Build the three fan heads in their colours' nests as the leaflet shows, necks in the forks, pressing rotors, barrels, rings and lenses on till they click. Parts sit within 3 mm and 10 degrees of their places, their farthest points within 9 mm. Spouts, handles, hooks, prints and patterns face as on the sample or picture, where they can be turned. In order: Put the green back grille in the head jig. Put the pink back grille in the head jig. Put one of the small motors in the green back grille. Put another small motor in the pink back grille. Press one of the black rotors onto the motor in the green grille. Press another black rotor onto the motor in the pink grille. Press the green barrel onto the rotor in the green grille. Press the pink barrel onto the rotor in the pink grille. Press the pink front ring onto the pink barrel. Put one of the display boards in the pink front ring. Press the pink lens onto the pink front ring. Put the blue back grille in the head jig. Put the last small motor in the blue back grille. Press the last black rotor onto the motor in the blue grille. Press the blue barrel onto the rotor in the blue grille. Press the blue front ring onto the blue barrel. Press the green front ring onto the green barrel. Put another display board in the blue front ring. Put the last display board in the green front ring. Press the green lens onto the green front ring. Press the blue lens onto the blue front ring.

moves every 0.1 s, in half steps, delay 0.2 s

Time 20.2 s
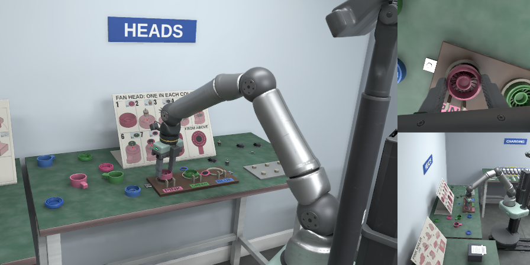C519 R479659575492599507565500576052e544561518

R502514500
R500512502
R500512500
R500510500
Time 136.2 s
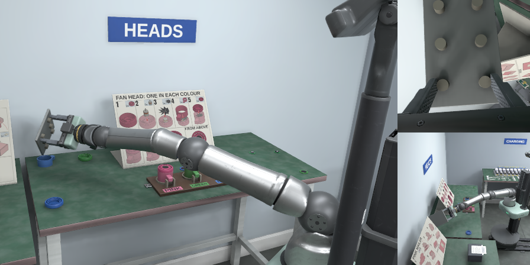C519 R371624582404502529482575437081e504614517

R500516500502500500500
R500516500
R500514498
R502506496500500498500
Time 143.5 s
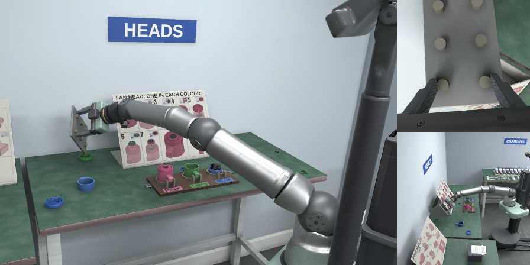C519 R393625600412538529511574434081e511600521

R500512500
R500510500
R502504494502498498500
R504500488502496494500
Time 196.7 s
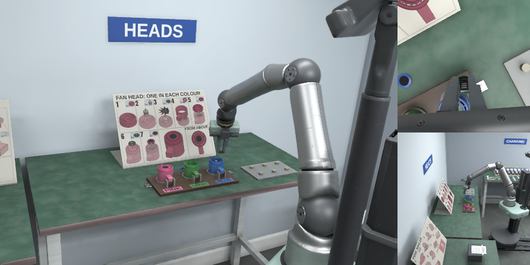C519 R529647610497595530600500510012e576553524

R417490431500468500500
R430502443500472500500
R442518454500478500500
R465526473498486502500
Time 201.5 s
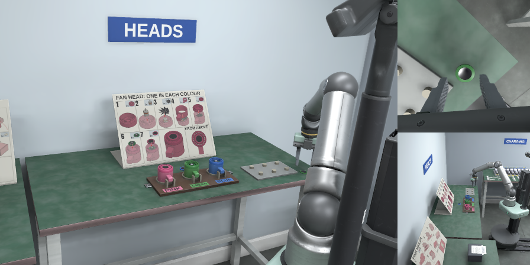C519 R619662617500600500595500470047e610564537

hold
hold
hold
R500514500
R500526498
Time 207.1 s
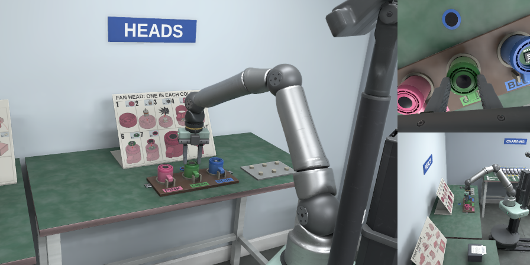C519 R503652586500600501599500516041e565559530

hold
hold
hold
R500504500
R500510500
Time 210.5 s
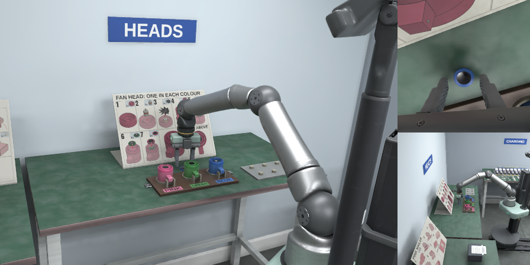C519 R496667609500600500598500522048e556580548

hold
hold
R500500500500500500480
hold
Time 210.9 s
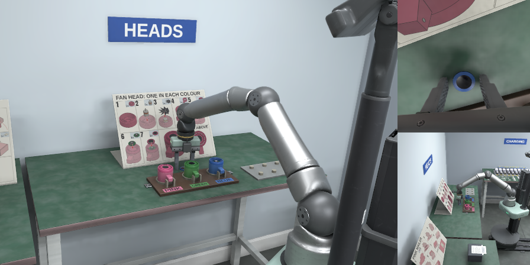C519 R496668609500600500598500522048e556580549

hold
hold
R500496500500500500494
R500480500
R504458500
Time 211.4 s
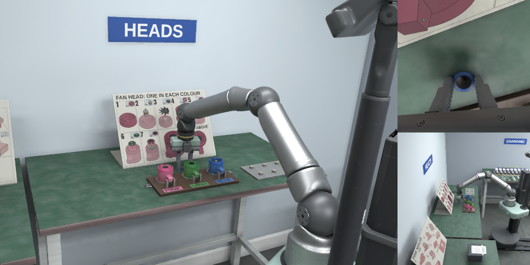C519 R496668609500600500598500522032e556580548

R516434493
R534422487
R557432480
R577452473
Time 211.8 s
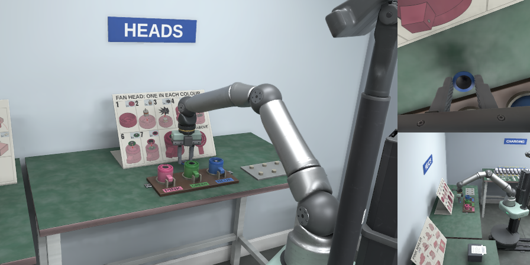C519 R497660609500600500598500522032e558576546

R587470469e565444460
R587482467
R577496473
R559506478
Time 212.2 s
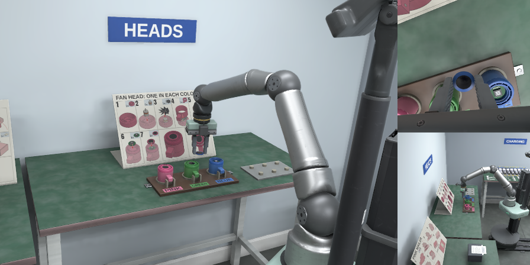C519 R512648603500600501598500522032e569563537

R536514487
R516514495
R506510500
R502504500
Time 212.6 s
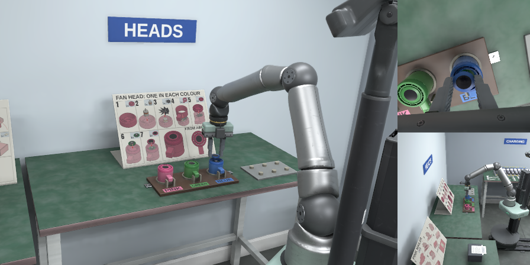C519 R526649598500600500598500522032e577557531

hold
hold
R500506498
R500510498
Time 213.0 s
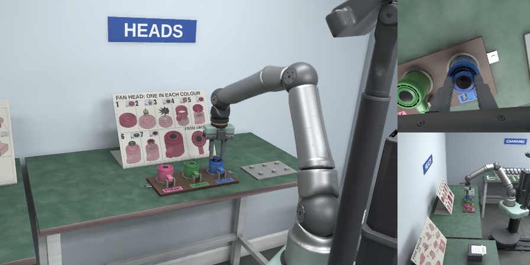C519 R526650598500600500598500522032e577557531

R500510500
R500506500500500500510
R500504500500500500508
hold
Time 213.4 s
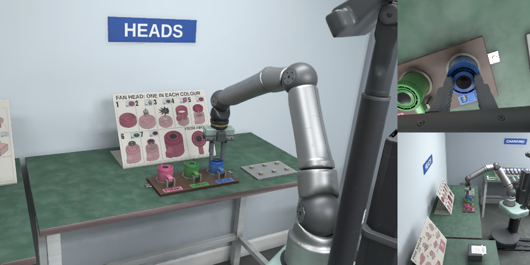C519 R526652598500600500598500522032e577558532

R500500500
hold
hold
hold
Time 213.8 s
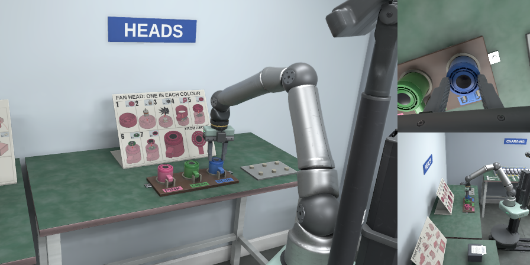C519 R526652598500600500598500522042e577558532

R500496500
R500490500500500500472
hold
hold
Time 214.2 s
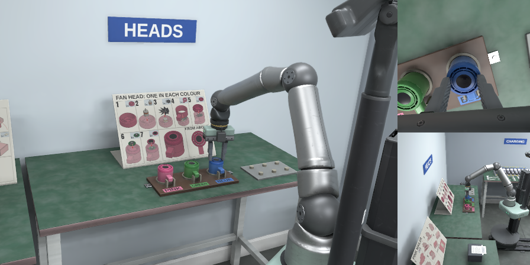C519 R526651598500600500598500522025e577558532

R500500500
hold
R500506500
R500512500
R500514500
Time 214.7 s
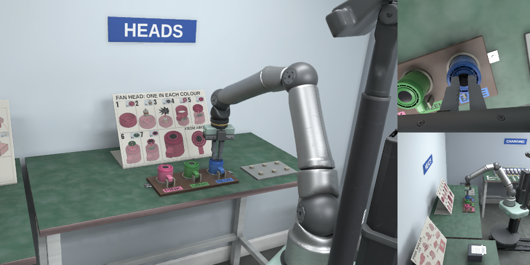C519 R526651598500600500598500522012e577557531

R500514498
R500520498
R500526498
R500532498
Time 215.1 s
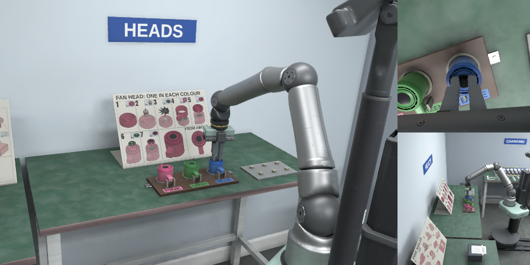C519 R526652598500600501598500522012e577558531

R500538498
R500540498
hold
hold
R500520498
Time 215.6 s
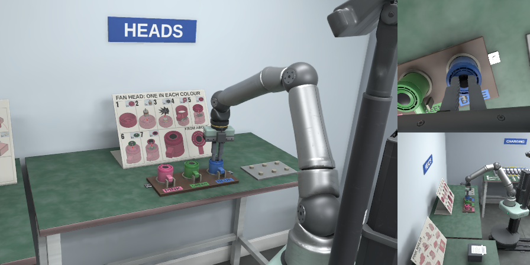C519 R526652598500600502598500522012e576557531

R500502500
R500480498
R498454496
R491428480
R487416464500500502540
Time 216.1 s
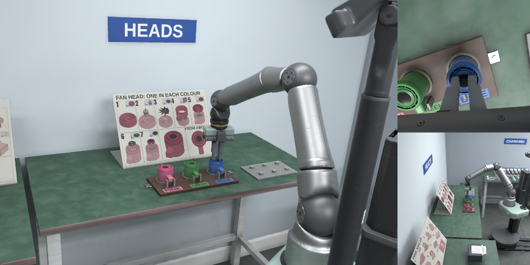C519 R526650598500600500598500522012e577557531

R484420461500498500540e508474460
R487436466500500500540
R491458476498500500540
R495474482498500500540
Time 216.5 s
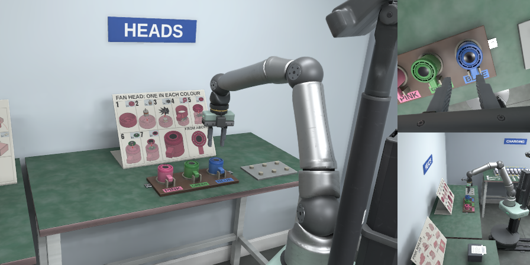C519 R524634591500600501597500523051e578552522

R498490494500500500519
hold
hold
hold
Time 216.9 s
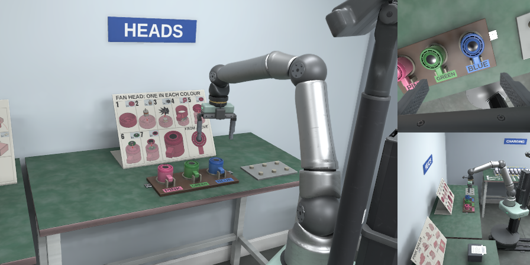C519 R523627588500600500597500523110e578550518

hold
hold
hold
hold
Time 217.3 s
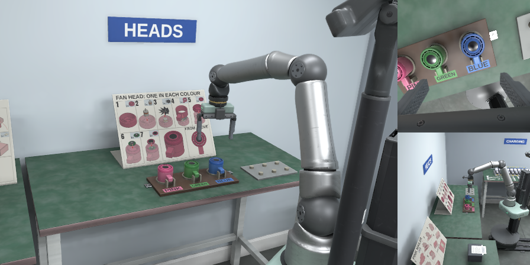C519 R523627588500600500597500523110e578550518

hold
hold
hold
hold
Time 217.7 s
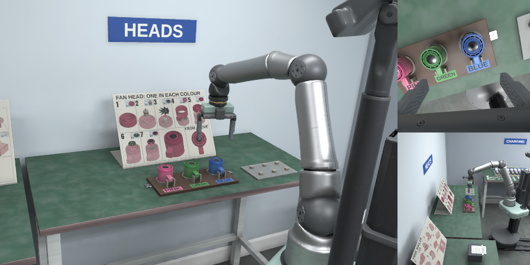C519 R523627588500600500597500523110e578550518

done
